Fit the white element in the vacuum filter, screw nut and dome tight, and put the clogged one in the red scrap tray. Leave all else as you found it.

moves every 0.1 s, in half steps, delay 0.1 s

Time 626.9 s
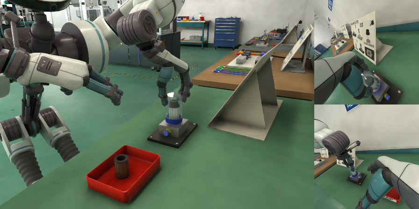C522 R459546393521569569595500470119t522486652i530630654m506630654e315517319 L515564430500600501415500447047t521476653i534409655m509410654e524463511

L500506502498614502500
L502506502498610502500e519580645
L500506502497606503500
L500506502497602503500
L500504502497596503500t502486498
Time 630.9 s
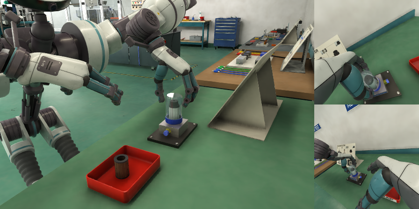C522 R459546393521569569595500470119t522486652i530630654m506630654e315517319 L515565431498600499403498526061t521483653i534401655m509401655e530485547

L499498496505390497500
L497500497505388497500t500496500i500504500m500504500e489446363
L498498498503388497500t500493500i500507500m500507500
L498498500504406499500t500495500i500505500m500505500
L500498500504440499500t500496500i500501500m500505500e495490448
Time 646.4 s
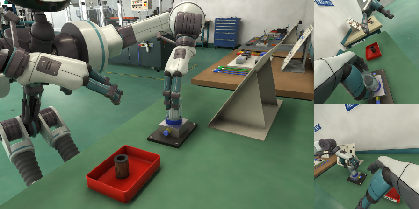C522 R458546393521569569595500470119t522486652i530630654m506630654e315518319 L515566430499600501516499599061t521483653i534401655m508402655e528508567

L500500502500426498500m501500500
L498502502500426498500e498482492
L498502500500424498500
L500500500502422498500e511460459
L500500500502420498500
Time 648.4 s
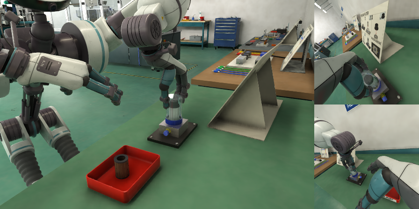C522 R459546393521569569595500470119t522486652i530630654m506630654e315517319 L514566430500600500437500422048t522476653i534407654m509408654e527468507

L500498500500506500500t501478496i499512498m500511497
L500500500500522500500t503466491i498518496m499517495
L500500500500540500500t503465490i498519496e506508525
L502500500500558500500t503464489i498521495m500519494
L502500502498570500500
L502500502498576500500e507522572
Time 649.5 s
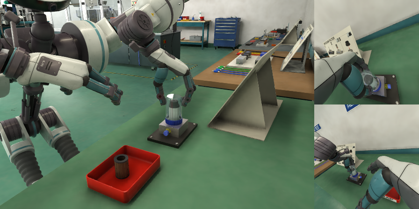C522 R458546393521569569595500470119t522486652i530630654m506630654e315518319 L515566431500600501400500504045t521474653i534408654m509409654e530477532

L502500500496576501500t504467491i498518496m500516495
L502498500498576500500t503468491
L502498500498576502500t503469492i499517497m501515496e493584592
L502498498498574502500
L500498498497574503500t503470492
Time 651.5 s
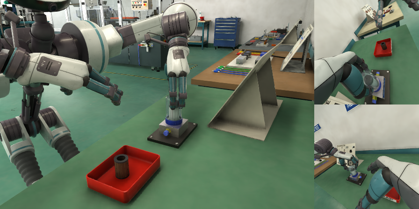C522 R459546393521569569595500470119t522486652i530630654m506630654e315518319 L516566430500600501492499600045t523475653i533408654m509411654e527508570

L498498500500498500500t496466490i499518496m500513496
L496498501t494466490
hold
hold
hold
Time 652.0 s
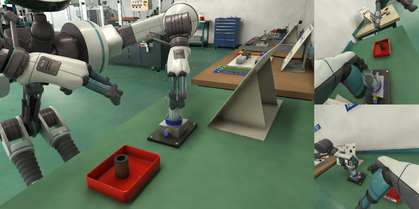C522 R458546393521569569595500470119t522486652i530630654m506630654e315518319 L516566430500600500494500600045t524475653i533408654m509411654e527508570

L498498498500504500500t497470492i499516497m500512497
Lt497486498i500507499m500506499
Lt499500500i500499500m501500500
Lt500501500m500499500
Li500499500
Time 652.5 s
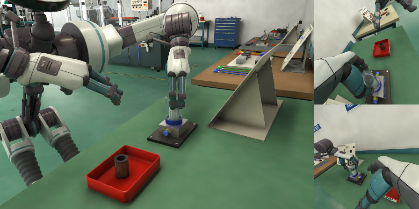C522 R459546393521569569595500470119t522486652i530630654m506630654e315518319 L516566430500600500495500600046t525476654i534407655m509411655e527508570

L498500500t500499500i500499500m500499500
Lt500500499i500498500m500498500
L500496500t499505500i500495500m500494500
L500474500t498509499i500492500m500490499
L500448502t498502500i500498500m500497500
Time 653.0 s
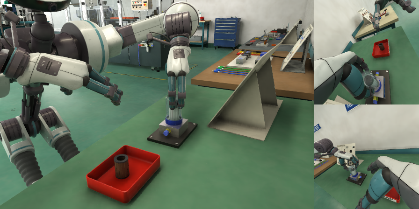C522 R459546393521569569595500470119t522486652i530630654m506630654e315518319 L516565430500600500496500600057t524481653i534403655m509405655e527508570

L503422512498498500500t498501500i500497500m500498500
L505414521497492505500t499503500i500495500m500496500
L508430535491480516500t499507500i500491500m500492500
L512456545487468525500t499510500i500490500m500490500
L516476554484460530500t500510500i500490500m500489500
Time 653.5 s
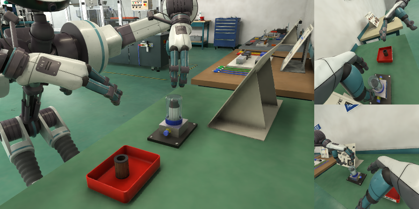C522 R458546393521569569595500470119t522486652i530630654m506630654e315518319 L516547435493600495487504599073t522488653i534393655m509396654e524508575

L517480560482458531500t500511500i500490500m500489500
L514482564482458531500t500511500i500490500m500489500
L514482564482458531500t500511500i500490500m500490500
L512484565482460531500t500510499m500490500
L514484564482460531500t500509499i500495499m500490500e446612542
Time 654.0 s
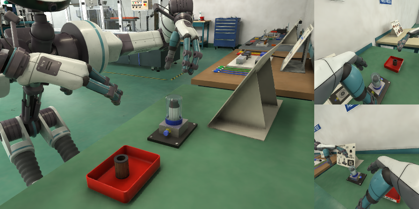C522 R458546393521569569595500470119t522486652i530630654m506630654e315518319 L519542450473592473450511586109t521506653i534375655m509378655e513535592

L514484564482460531500t500506499i500496499
L512486565484458530500
L510484563484458530500
L511486559484462528500
L508488547487470523500
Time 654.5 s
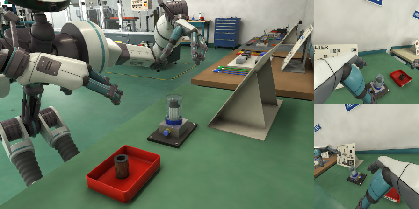C522 R458546393521569569595500470119t522486652i530630654m506630654e315518319 L522537465465577446420505560119t521514652i534370654m509370655e499563601

L505492534491478516500
L502496518
L501500506498496502500
hold
hold
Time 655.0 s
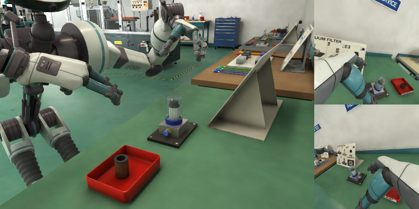C522 R458546393521569569595500470119t522486652i530630654m506630654e315518319 L523536471465569437412500548119t521514652i534370654m509370655e492574602

hold
hold
hold
hold
hold
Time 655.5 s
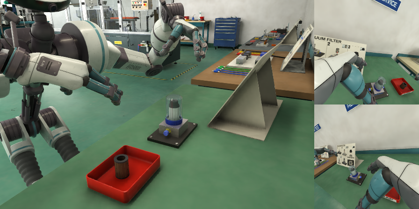C522 R458546393521569569595500470119t522486652i530630654m506630654e315518319 L523536471465569437412500548119t521514652i534370654m509370655e492574602

hold
hold
hold
hold
hold
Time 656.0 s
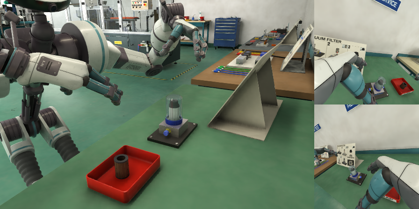C522 R459546393521569569595500470119t522486652i530630654m506630654e315518319 L523536471465569437412500548119t521514652i534370654m509370655e492574602

done
